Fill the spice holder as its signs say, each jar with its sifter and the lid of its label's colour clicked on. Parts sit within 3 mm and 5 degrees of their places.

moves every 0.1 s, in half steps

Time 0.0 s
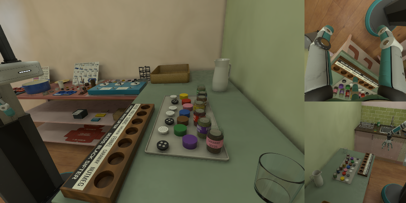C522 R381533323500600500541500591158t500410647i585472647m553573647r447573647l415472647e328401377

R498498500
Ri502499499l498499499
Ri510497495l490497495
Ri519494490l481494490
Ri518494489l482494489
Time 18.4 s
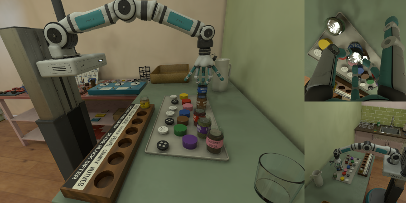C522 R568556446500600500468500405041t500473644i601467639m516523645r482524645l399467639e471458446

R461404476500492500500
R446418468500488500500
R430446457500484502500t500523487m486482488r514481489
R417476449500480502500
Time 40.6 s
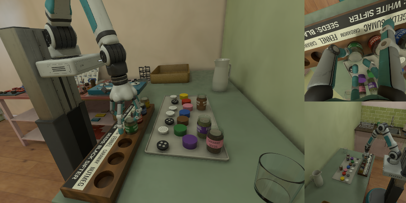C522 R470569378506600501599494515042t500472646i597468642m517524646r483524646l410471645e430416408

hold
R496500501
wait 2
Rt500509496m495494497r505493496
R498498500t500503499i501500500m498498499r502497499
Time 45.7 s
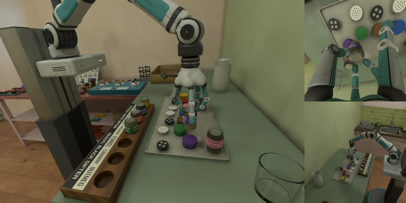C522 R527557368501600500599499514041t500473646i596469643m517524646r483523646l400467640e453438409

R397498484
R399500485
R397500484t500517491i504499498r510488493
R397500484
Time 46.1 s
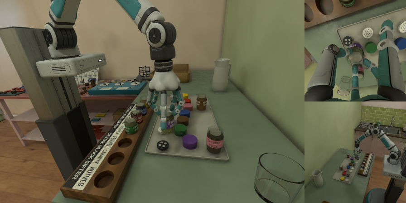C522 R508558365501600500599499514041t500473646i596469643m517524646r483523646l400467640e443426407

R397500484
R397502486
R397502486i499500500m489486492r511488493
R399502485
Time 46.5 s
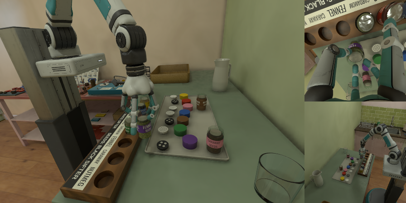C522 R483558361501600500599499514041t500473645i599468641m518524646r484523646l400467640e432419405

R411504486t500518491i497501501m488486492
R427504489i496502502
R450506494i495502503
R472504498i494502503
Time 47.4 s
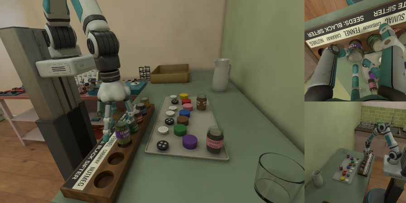C522 R466560358500600500599500514041t500473645i590471645m517524646r484524646l400467640e425415403

R498504502
R498510502
R498514502
R498516502
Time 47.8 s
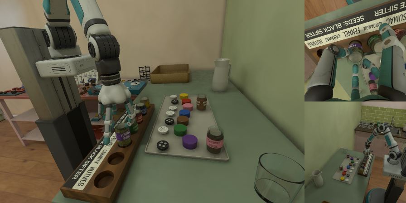C522 R466563359500600500599500514041t500473645i590471645m517524646r484524646l400467640e426417402

R498524502t500517492
R498530500
R498524500
R498514502
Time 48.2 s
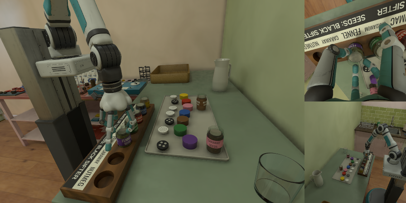C522 R466569358500600500599500514041t500473645i590471645m517524646r484524646l400467640e429420399

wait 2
Rt500513494m491490494r508491495
Rt500504498m497496498r503497498
Rt500499500m501500500r500501500
R498498502
R498496502m500501500r500501500
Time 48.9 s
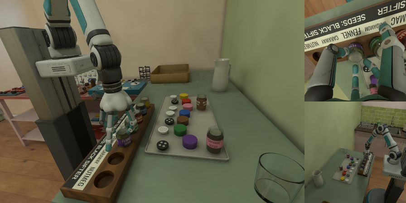C522 R466569358500600500599500514044t500471646i590471645m518525646r483525646l400467640e429420399

R498492502t500499500m500501500r500501500
R500482502t500497500m501502500r498502500
R506468501498502498500t500492500i508498496m504506500r496505500l496499497
R525458498498506498500t500491500i513496492m505507500r495506500l492497493
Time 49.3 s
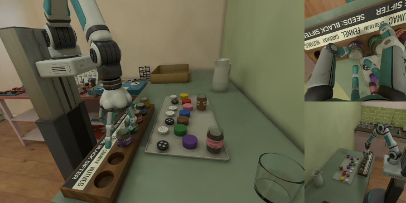C522 R466567358500600500599500514048t500469646i590471645m519527646r482526646l400467640e427418401

R545454497500510498500i513496492m504505501
R572464493500516500500t500496501i512496491r497503501l494498495
R590478492500520500500i510497493m501501500
R601494491500522498500i508497494l495499496
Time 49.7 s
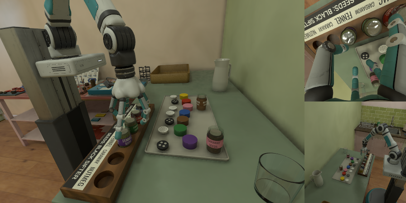C522 R479558357501600499600499505064t500460646i606466635m524533647r477532646l396466637e431419403

R601502491499524496500i505498496l491497492
R599504491499524496500
R598504493500522498500l494498494
R598506493500522498500
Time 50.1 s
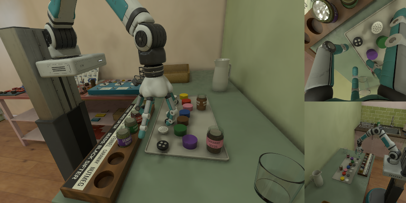C522 R504559355502600499599498485065t500459647i612464630m524533646r476532647l389463630e442429403

R601508491499522496500
R601506491499524496500
R599506491501524496500l498500498
R599506491501522496500
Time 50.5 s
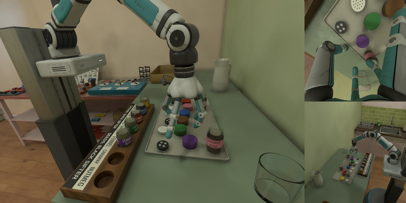C522 R526561352503600498595496468065t500459647i612464630m524533646r476532647l391465633e452444402

R597508490498522498500l498499498
R586508493498520498500l498499498
R570508492499516496500
R545506495499510496500
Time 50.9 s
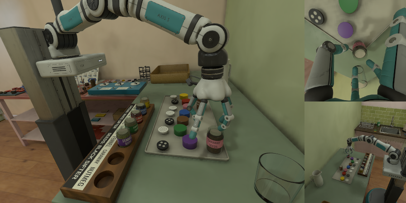C522 R545563350504600497589495454065t500459647i612464630m524533646r476532647l392465634e460465401

R525506498499506496500
R510504500
hold
hold
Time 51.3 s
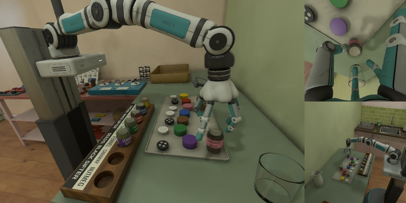C522 R549565350505600497587494452065t500459647i612464630m524533646r476532647l393465634e461471402

hold
hold
R496516501t500504500m498498500r503497500l495498495
R496534501t500508500m496495500r505494500
R498534502t500510500m494492500r506492500
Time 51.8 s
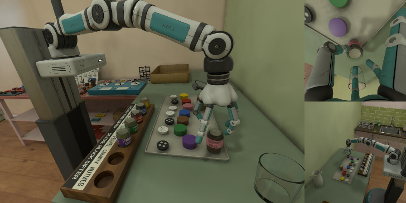C522 R548569350505600497587494452058t500463647i612464630m522531646r479530647l392464633e462473401

R498518502t500506500m494491500r503495500
R498506502t500506500m497496500r503495500
Rt500501500r501499500
Rt500505498m498497499r503496498l497499497
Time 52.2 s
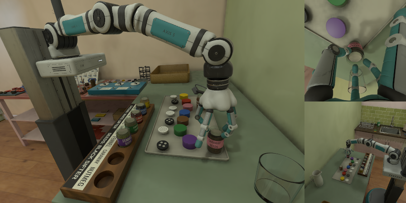C522 R549571350505600497587494452045t500470647i612464630m518525647r482525647l392464633e462476401

Rt500511495i497501503m495492496r506491495l499500500
Rt500514493i493502506m493490494r508489494l503501502
R496496501t500512494i492502506r507490495l505502504
R494484501t500513494i493502505m493490495r507490495l506502505
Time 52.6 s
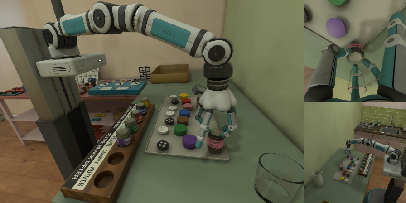C522 R549572350505600497587494452041t500472646i606465635m517524646r483523646l394465635e462475401

R490468500502498500500t500515493i494502505m492488495r509488494l506502504
R474450498502496500500t500517492i494502504m492488494r509487493l506502504
R450442494500494500500i494502504l504502503
R423448490500488500500t500516492i498501502l506502504
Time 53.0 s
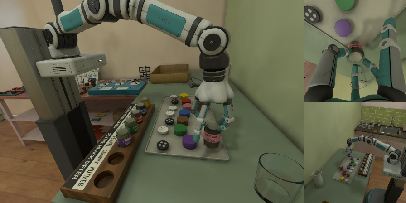C522 R543563349505600497589494454041t500472646i597468642m517524646r483523646l401468640e459461401

R401466489500486500500r509488494l505502503
R391482487500484500500l503501501
R391492487500484502500l502501501
R391498487500484502500l503501501
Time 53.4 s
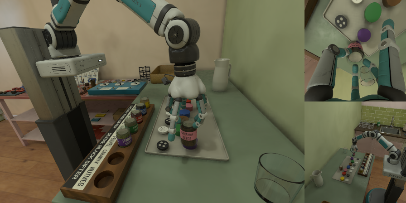C522 R521559347506600498593493465041t500472646i597468642m517524646r484523646l406469643e448440399

R391498487500484502500
R391498487500484500500t500515493r508489494l503501502
R391498487500484500500l503501501
R391498487500484502500
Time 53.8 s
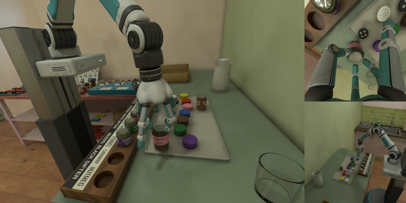C522 R498559344507600498597493477041t500472646i598468642m517524646r484523646l409471645e437429398

R393498488500484502500
R393498488500484502500
R393500488500486500500
R406500490500488500500
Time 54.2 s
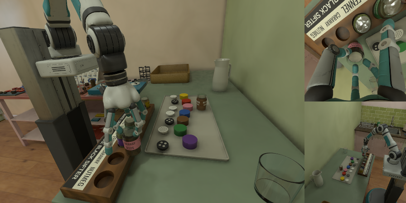C522 R474559341507600499599493488041t500472646i598468642m517524646r484523646l411471645e427422396

R423502490500488502500
R448504494500492502500
R470504497500496500500
R486502500
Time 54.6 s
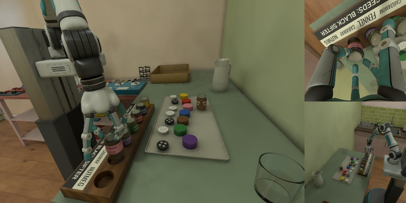C522 R463560339507600499600493495041t500472646i598468642m517524646r484523646l411471645e421420394

hold
hold
hold
hold
R495502503
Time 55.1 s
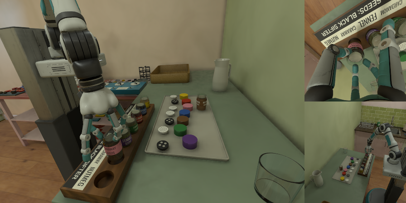C522 R462561339506600499600494495041t500472646i598468641m517524646r484523646l411471645e421420394

R491508503
R493514503
R496518501500500500500
R498524502
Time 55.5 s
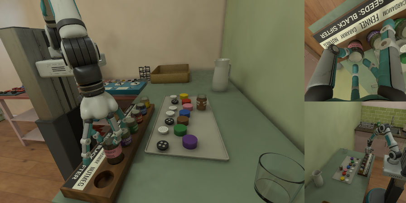C522 R461565339506600499600494495041t500472646i598468641m517524646r484523646l411471645e422421392

R498528502
R498522502
R498514502500500500500
hold
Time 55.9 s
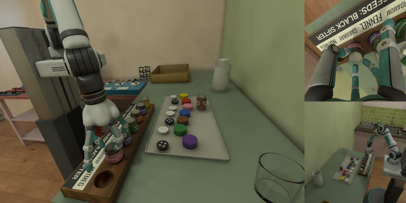C522 R461569339506600500600494495041t500472646i598468641m517524646r484523646l411471645e423425390

hold
Rt500511495i501500499m494491496r507492496
Rt500504499i501500500m498497499r502497499
Rt500499500m500501500r499500500
R498498502
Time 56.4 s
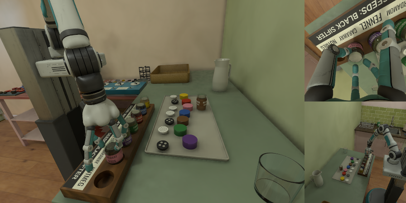C522 R461569339506600500600494495043t500471646i597469642m518525646r483524646l411471645e423425390

R498496502m500500499r500500499
R500490502t500499500i499500501m501500500r500501500
R500478502t500497500i500500501m502502500r498503500l498499499
R503466505500500502500t500492500i505498496m504506500r496506500l491497495
